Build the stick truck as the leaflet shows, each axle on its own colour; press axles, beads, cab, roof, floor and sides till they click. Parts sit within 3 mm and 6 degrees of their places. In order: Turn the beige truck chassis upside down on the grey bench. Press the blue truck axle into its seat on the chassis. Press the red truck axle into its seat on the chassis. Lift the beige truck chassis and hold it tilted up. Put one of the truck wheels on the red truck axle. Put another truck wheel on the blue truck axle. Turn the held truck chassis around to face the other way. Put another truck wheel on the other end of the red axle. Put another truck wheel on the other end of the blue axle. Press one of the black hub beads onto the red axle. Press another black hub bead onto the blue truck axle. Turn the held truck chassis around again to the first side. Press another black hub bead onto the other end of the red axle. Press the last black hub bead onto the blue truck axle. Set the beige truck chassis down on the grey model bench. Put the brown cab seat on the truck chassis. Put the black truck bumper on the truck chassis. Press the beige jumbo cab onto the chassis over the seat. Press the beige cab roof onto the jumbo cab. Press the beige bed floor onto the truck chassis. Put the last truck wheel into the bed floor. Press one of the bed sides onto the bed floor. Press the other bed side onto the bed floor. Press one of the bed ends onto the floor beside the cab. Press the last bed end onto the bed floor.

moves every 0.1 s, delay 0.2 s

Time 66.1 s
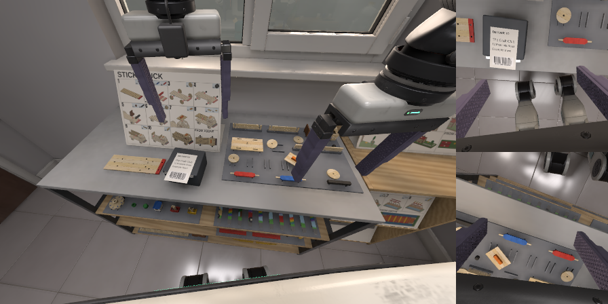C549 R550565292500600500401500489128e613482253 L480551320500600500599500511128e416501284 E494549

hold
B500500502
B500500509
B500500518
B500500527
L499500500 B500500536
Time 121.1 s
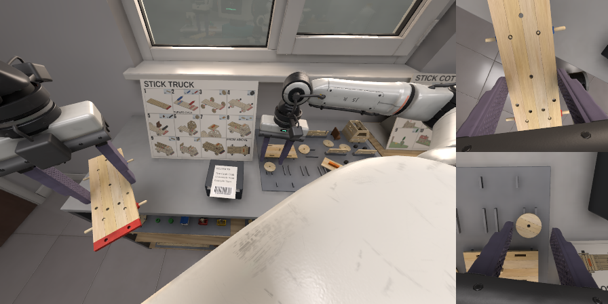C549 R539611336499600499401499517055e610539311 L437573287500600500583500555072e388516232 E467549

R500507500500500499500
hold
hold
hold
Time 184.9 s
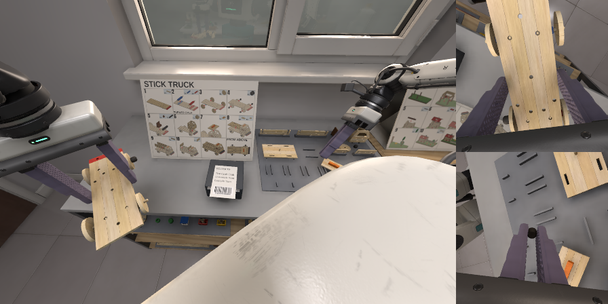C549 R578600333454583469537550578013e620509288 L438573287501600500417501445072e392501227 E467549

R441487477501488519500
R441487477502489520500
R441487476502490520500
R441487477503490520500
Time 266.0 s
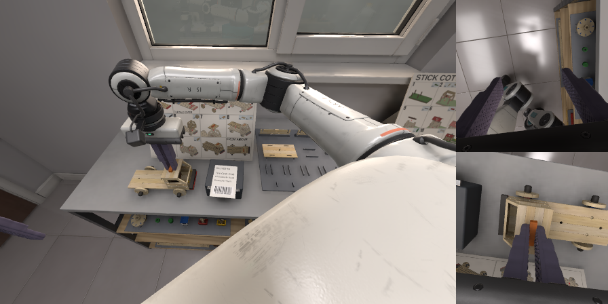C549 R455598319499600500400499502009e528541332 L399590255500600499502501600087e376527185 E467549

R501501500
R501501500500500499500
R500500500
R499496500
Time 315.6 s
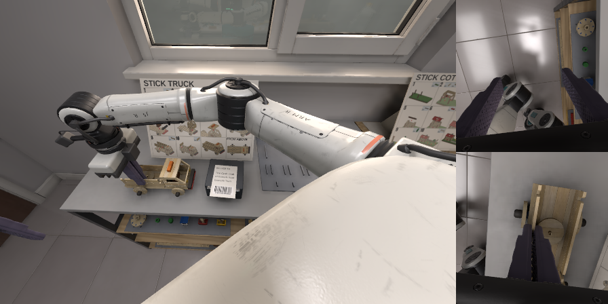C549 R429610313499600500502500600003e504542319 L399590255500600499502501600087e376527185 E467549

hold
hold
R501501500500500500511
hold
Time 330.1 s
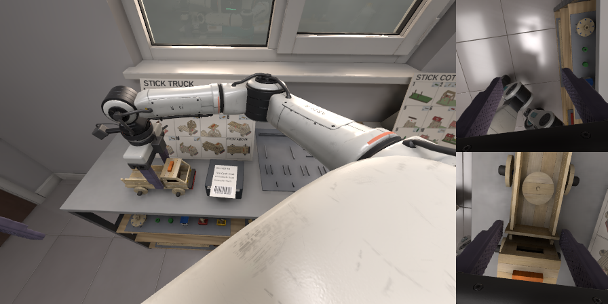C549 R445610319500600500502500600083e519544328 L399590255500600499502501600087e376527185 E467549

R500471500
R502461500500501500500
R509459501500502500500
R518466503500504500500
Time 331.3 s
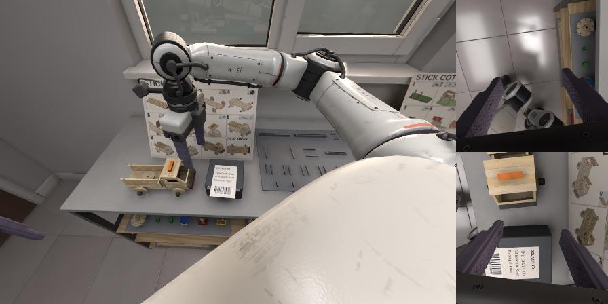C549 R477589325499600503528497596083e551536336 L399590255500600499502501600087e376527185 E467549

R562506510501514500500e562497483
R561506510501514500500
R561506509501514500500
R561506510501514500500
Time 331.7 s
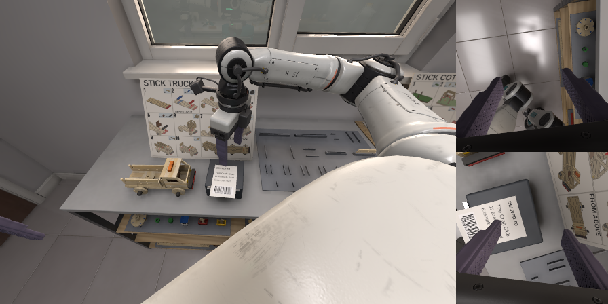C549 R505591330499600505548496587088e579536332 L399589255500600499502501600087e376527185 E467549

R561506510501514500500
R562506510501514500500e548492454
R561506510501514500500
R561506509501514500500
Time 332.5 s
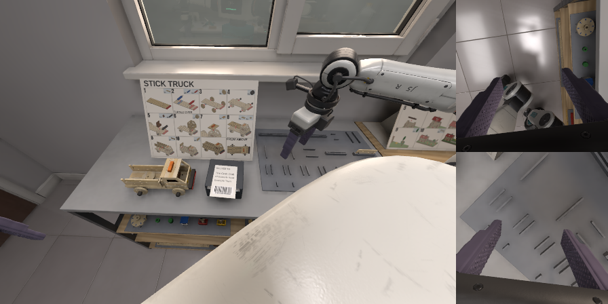C549 R559597339500600508581495559088e622532293 L399590255500600499502501600087e376527185 E467549

R561505510502514501500e509498464
R561505510502514501500e506499470
R560506510501514501500e504499477
R560505510501514501500e502500485
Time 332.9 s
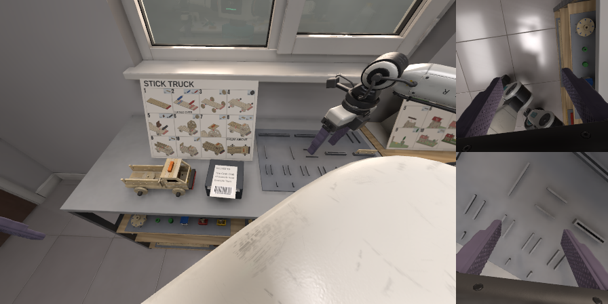C549 R586599344500599510591496540088e629530275 L399590255500600499502501600087e376527185 E467549

R561505510502514500500e501500490
R560505510502514500500e501502492
R559506509502513501500
R555506509501512501500
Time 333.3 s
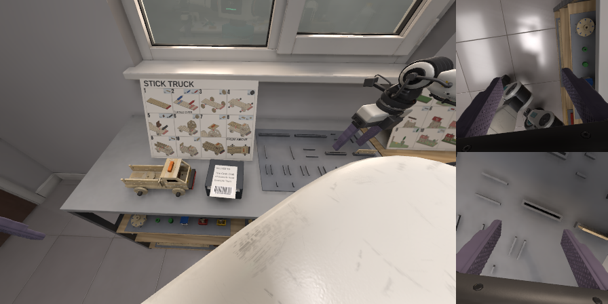C549 R613602348500599512598498520088e630530267 L399590255500600499502501600087e376527185 E467549

R544506508501511500500
R532507506501508500500
R518512504501504500500
R508514503e500507503
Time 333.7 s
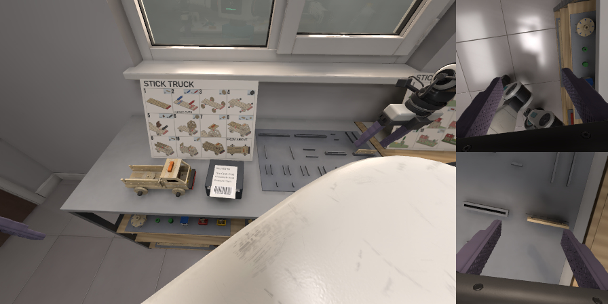C549 R636605352500599513600500501088e630531268 L398590255500600499502501600087e375527185 E467549

R502512501
R500508501
hold
R500501500
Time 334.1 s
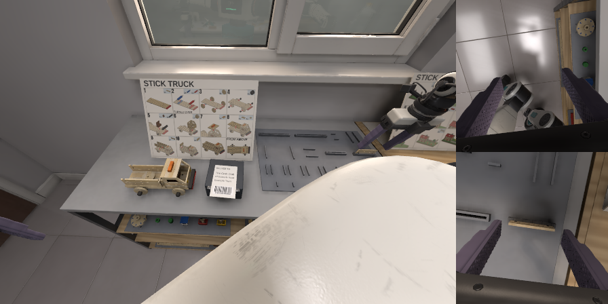C549 R641610353500599514600501497088e630533270 L399590255500600499502501600087e376527185 E467549

hold
hold
R500503500500501500500
R500506500
R499511501
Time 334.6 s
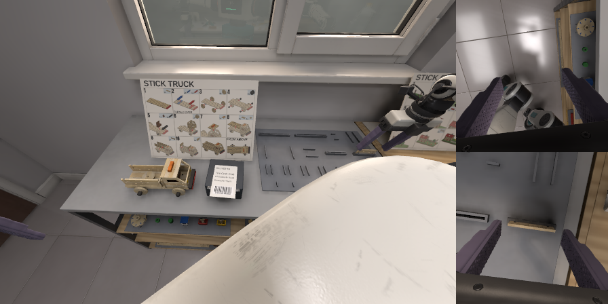C549 R641611353500599514600500497088e630533270 L399590255500600499502501600087e376527185 E467549

R499514501
R499513501
R500508500
R500504500
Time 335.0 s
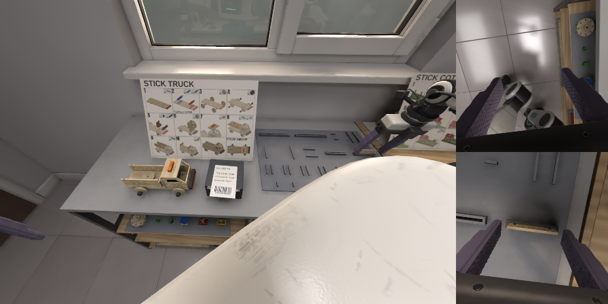C549 R641615353500599514600500496088e629533271 L399590255500600499502501600087e376527185 E467549

hold
hold
R500500500500500500460
R500500500500500500460
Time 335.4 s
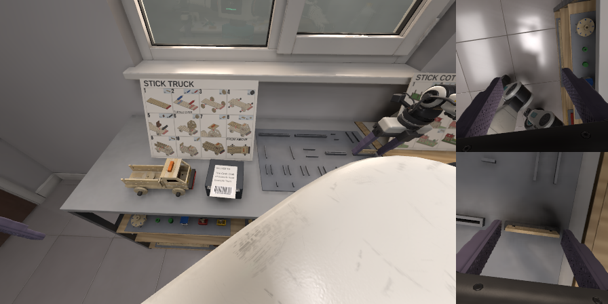C549 R641618353500599514600500496088e629533272 L399590255500600499502501600087e376527185 E467549

R500500500500500500460
hold
R500500500500500500460
R500500500500500500490
R500500500500500500490
R500500500500500500490
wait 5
R500493500
R500485500
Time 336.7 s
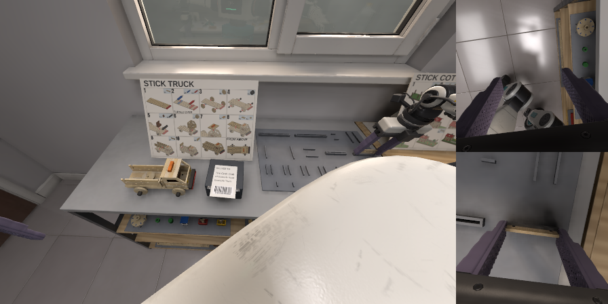C549 R641618353500599514600500496073e629533272 L399590255500600499502501600087e376527185 E467549

R500472499
R500460499e501496496
R497451500499499500500e500496497
R492449499499498500500
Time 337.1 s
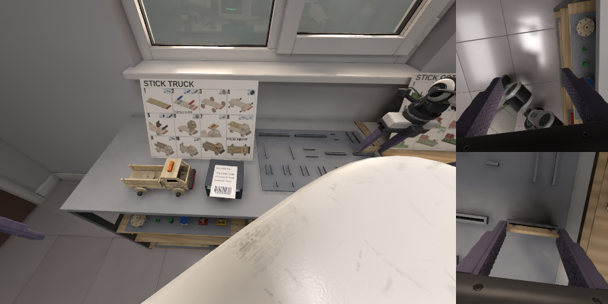C549 R641611353500599514600500496073e630532270 L398590255500600499502501600087e376527185 E467549

R481458497499496499500
R469469496499494499500
R456483494499491500500
R445494492499489501500e500501498
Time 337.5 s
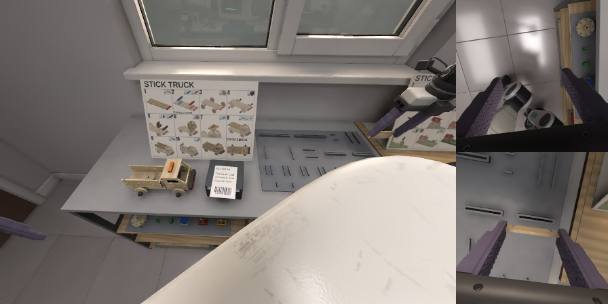C549 R637591353501599514600499500073e630530269 L399590255500600499502501600087e376527185 E467549

R440500492499488500500e500504501
R438501492498488500500e499501508
R437501492498487501500e499501512
R437503491498487501500e498502517
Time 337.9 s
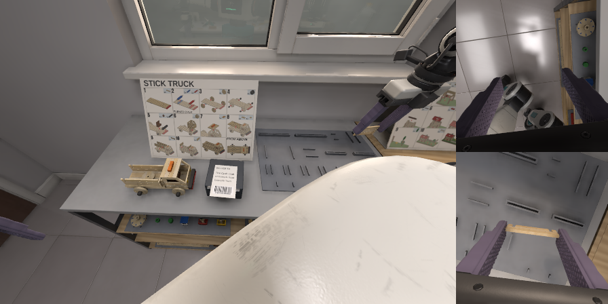C549 R615585349500599513599498515073e630528267 L399590255500600499502501600087e376527185 E467549

R438502491499488501500e496501522
R438502492499488501500e494503528
R438502492499487501500e492506533
R438501491499487501500
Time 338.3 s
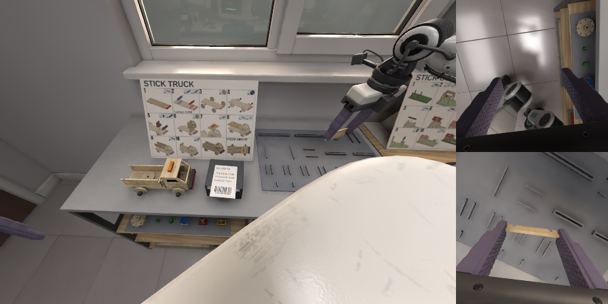C549 R587586345498599511594498534073e629529275 L399590255500600499502501600087e376527185 E467549

R438501491499487501500
R438502492499487501500
R439502492499488501500
R439501491499488501500
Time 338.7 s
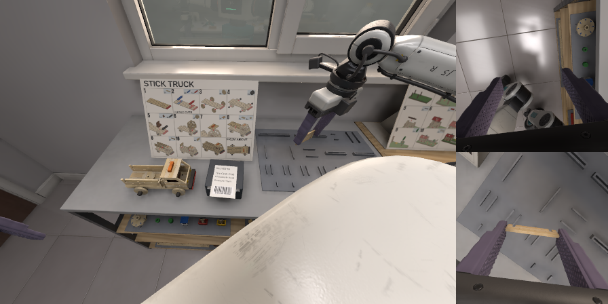C549 R560587341496599509586498551073e623531292 L399590255500600499502501600087e376527185 E467549

R439500492500488501500
R438501492500487501500
R439502491500487501500e451507541
R439501492500488501500
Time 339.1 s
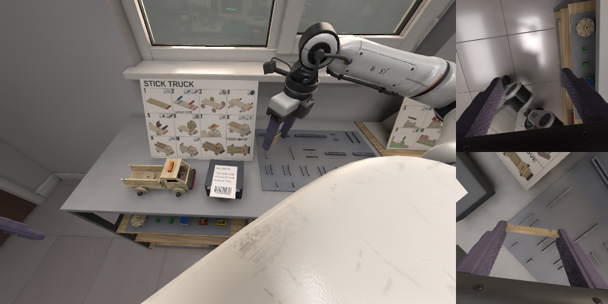C549 R533587337494600508575499566073e608535313 L399590255500600499502501600087e376527185 E467549

R438500492500488501500
R438501491500488501500
R439501491500487501500
R439501492500487502500
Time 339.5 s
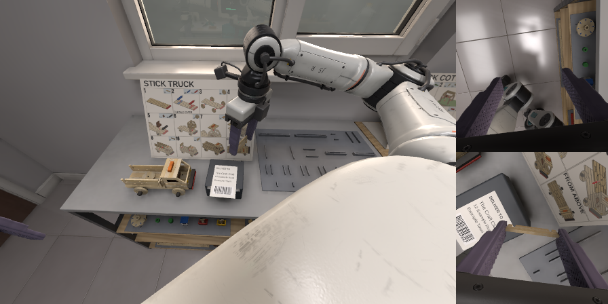C549 R506588333493600506561500580073e584538330 L399590255500600499502501600087e376527185 E467549

R438501492501488502500
R438501492501488502500e443498503
R439501492501487502500e446494499
R439501492500487502500e446496494
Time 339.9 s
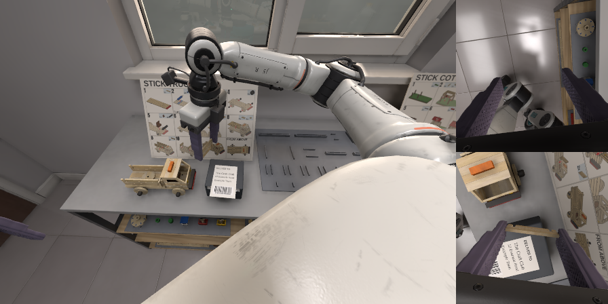C549 R478588329491600504544500590073e557540336 L398590255500600499502501600087e376527185 E467549

R438501493500488502500
R438501493501488502500
R439502492501487502500
R439501493501488503500
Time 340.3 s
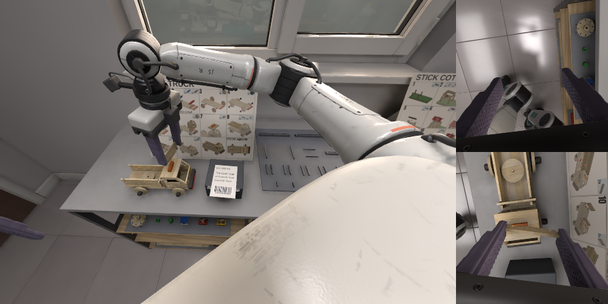C549 R451588325490599502526501596073e531538333 L398590255500600499502501600087e376527185 E467549

R445503494502489503500
R454506495502491502500
R468511498501494502500
R480516500501496502500
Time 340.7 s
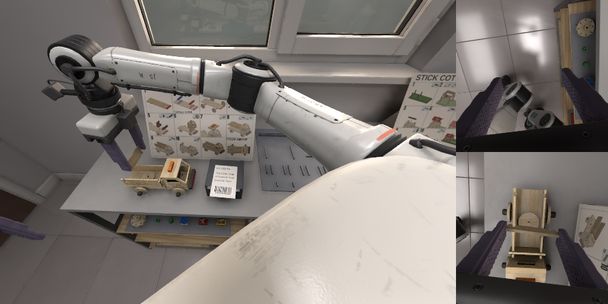C549 R426590321488599500508501600073e508535322 L399590255500600499502501600087e376527185 E467549

R491520502
R497519501
R500514501
R500509501
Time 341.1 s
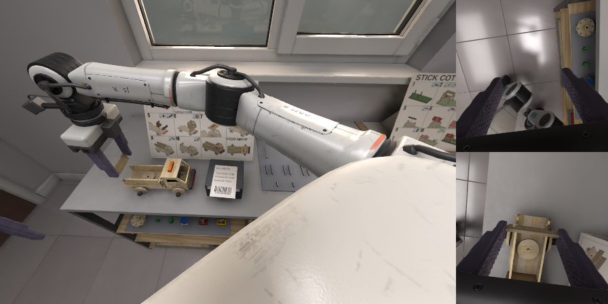C549 R416596319487599501502500600073e499537315 L399590255500600499502501600087e376527185 E467549

hold
hold
hold
hold
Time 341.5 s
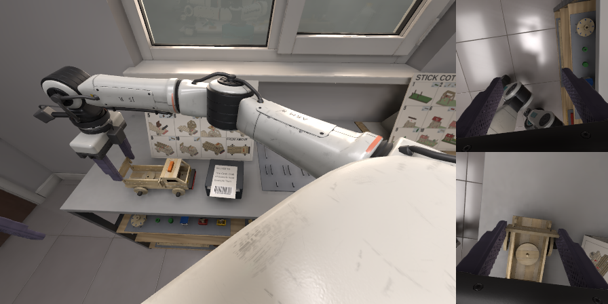C549 R415601320486599501502500600073e500539315 L399590255500600499502501600087e376527185 E467549

R501500501499500500500
R501501501
R500502500
R499503500
R500504500
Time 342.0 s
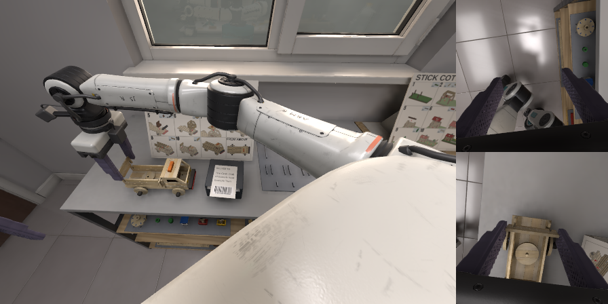C549 R416601320486599500502500600073e500540315 L399590255500600499502501600087e376527185 E467549

R500505500
R500505500
R500505500
R500506500
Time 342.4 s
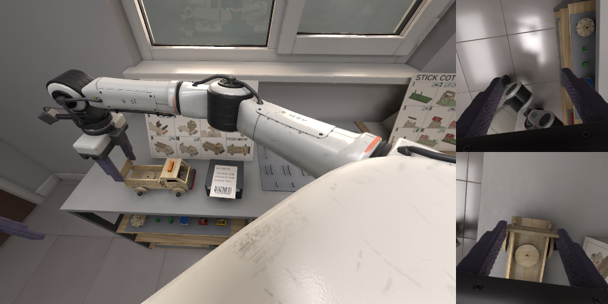C549 R416603320486599500502500600073e500540315 L399590255500600499502501600087e376527185 E467549

R500506500
R500505500
R500505500
R500505500
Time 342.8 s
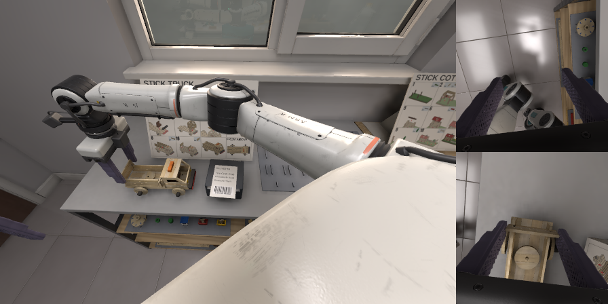C549 R416605320486599500502500600073e500542315 L399590255500600499502501600087e376527185 E467549

R500505500
R500505500
R500505500
R500505500
